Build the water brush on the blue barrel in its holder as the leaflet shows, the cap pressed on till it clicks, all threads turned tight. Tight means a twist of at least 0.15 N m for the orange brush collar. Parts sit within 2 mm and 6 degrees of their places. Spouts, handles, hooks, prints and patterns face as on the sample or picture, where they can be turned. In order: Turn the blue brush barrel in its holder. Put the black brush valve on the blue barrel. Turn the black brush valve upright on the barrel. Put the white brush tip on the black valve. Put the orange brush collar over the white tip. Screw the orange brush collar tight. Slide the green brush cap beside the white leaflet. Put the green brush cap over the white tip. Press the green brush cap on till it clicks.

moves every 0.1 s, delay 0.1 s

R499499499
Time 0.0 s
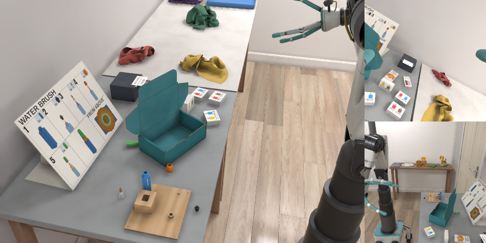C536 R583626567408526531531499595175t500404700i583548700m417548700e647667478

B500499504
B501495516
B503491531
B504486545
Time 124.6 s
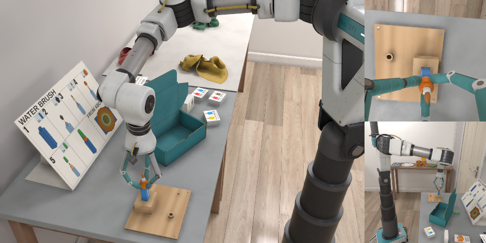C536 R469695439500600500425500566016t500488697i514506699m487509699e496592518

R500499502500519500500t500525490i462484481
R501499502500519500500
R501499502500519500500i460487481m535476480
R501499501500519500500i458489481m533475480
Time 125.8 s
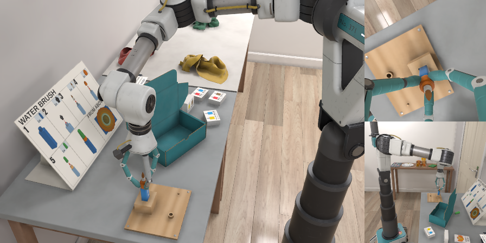C536 R470695439500600500466500594016t500487698i517503699m492512698e496592519

Rt501525491i452499480m526464480
hold
R502499501501506500500t501525490i452500479m525463480
R502499501501512500500t501526490i452501480m525463480
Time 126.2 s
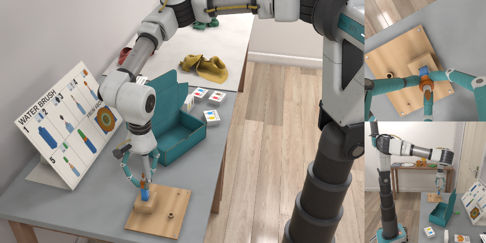C536 R470695439500600500468500595016t500487698i516503699m491511698e496592519

R502499501501517500500t501526490i451502480m525462480
R502499501500519500500t501526490m524461480
R502499501500520500500t501526490m523461480
R502500501500519500500t502526490m522460480
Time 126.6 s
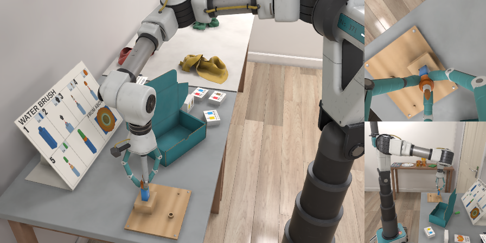C536 R470695439500600500485500599017t500486698i517502699m492511698e496593519

R502500501501514500500t502527490
R504500501t502527489i456504481m524458478
Rt502527489i457505482
Rt502527489
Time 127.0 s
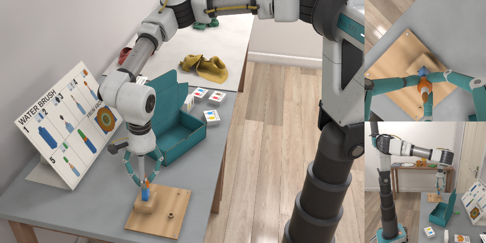C536 R469695439499600500496500600016t500486698i513501698m490512699e496593519

Rt502527489
Rt502527489
Rt501514495i477501492m515478491
R503500500t500500501i500500501m500500501
R502500499t500499500i501501500m499500500
R500500498t500499500i500502500m498500500
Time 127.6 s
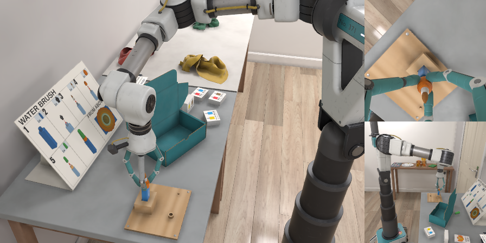C536 R470695439500600500497500600019t500484699i515499699m490513699e496593519

R500498497500501500500t500499499i500503499m497500499
R500495498t500498500i501503500m497500500
R501490498t500493500i506508500m492500500
R501484499i505509501m492499500
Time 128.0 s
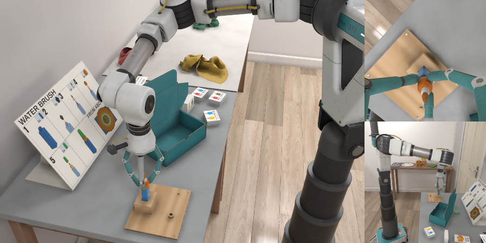C536 R469694438500600500498500600024t500482699i516503698m486514699e496593518

R501478499m495499500
R501473499i501503501
R499468501t500500501
R496464504499500499500m499499501
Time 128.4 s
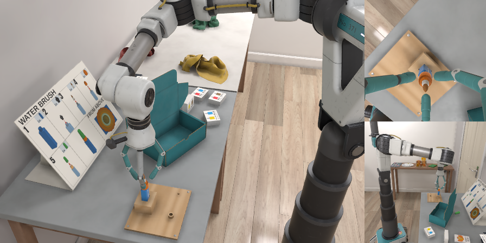C536 R469688438500600500498500600035t500476699i521511699m480513699e496589520

R490462511498499499500i500501500
R482462521498499499500m500499500
R474466531497498499500
R466471539496498499500
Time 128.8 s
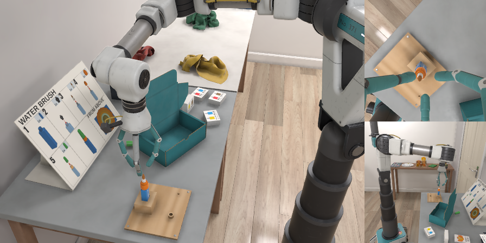C536 R467678441500600498497502600036t500476700i521512699m479512700e497585524

R462479546495498498500
R459486551495498498500e514497528
R459493555495498498500e514499526
R460499557495499499500
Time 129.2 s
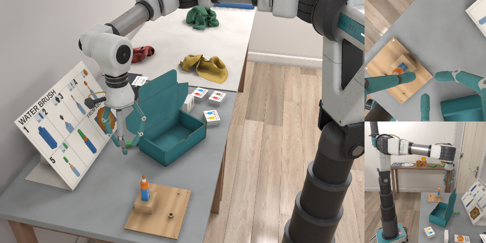C536 R453670457503600493495507600035t500476700i521512699m480512699e502583535

R463505558495499499500
R466510559495498499500
R470515560495498499500
R475521560495498499500
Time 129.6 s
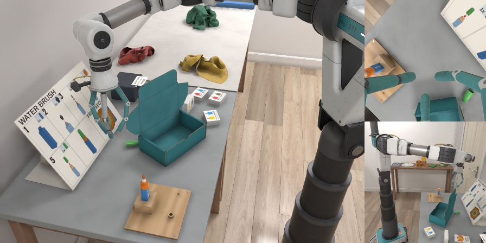C536 R441672475505599487493513599035t500476700i521512699m480512699e506585541

R483527559495498499500
R490533558495498500500
R499538555495498500500
R508543550495499500500
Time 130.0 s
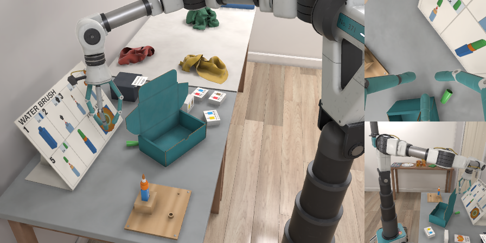C536 R435681494507598481491520598035t500476700i521512699m480512699e510591546

R518547545496499499500
R525549538496499499500
R530546531496498499500
R532542524496498500500
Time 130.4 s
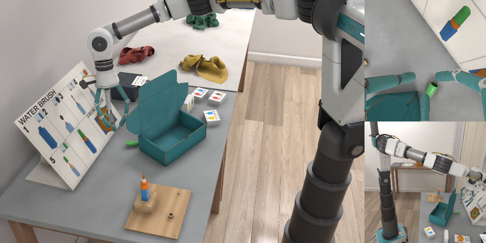C536 R440696508509597476490525596035t500476700i521512699m480512699e516597551

R529534517496499500500
R523525511497499500500
R515516506
R509508502
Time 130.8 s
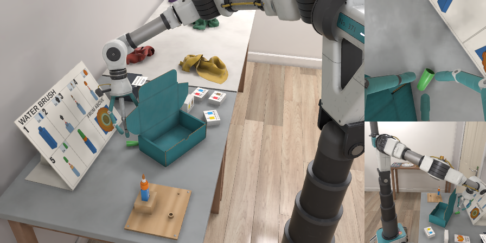C536 R448707514509596472489529595035t500476700i521512699m480512699e521601555

hold
hold
hold
hold
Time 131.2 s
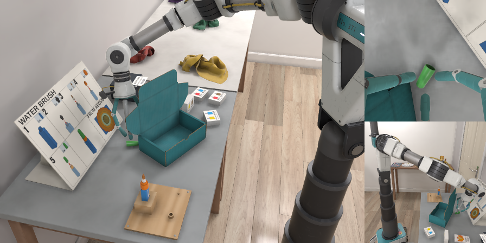C536 R450709514510595472488529595035t500476700i521512699m480512699e522601556

R502500498501500500500
R503503498e495500496
R503508496502499499500e493502492
R504512496503499499500e491506490
R503514495503499499500
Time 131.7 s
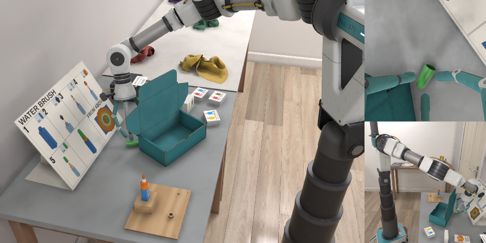C536 R450712514510596474488528595035t500476700i521512699m480512699e520601554

R503515496
R503512497
R502509498
hold
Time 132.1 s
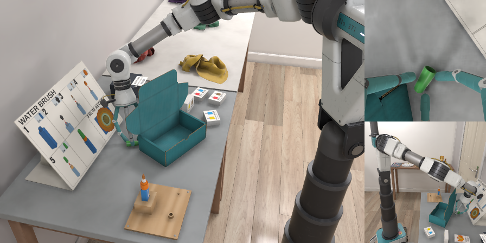C536 R451716513511596475488526596035t500476700i521512699m480512699e519603553

hold
R502500499
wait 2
R502500499501500500500t500506500i497498501m504498500
R502500499502501501500
R502500499503501501500t500506499i497498500m504498500
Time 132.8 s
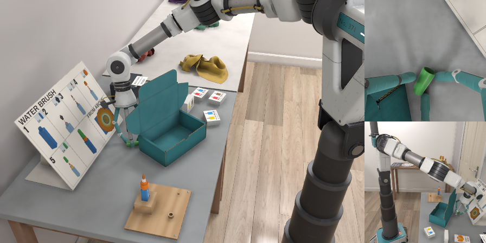C536 R450717513511596476488525596030t500480700i519511699m482511699e519604552

R503500499503501501500t500501499i500501500m504497500
R502499500502501501500m504497500
R502497501m504497500
R501494501t500500501m505497500
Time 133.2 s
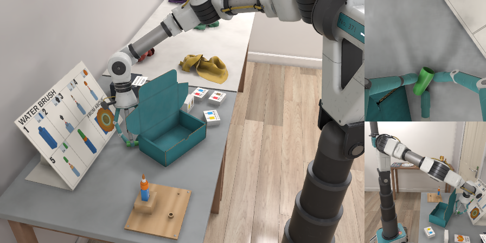C536 R451717513509597478488523597027t500480699i518510699m485509700e520603553

R500491501t500500501i501500500m505496499
R499491500t500503499i497498500m503498499
R500492500t500508497i491495498m507495497
Rt500511496i487492496m511493495
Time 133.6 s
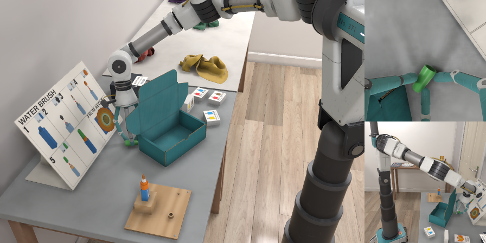C536 R450715513509597478489523597022t500480700i517510699m489507699e520602553

R501496500t500510497m511491495
Rt500512497i491493497m510491496
Ri494494498
Ri496494498m505491497
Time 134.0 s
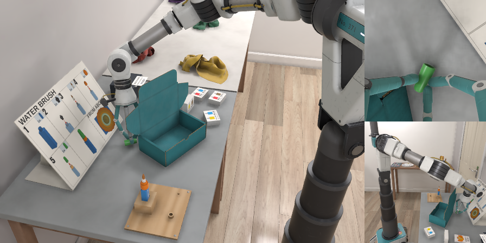C536 R450714514509597478489523597011t500482699i507507697m496508698e520602554

Ri498495498m505490496
R500498499
R498498498500502500500
R493497496499504500500i498494499m504488497
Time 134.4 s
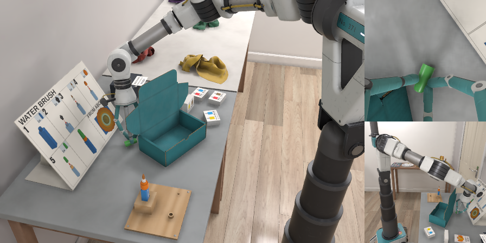C536 R450714514509597478489523597011t500483699i507507697m496508698e520602553

R487496495498506499500
R482495493497507499500
R479494492496508499500
R480494493497508499500
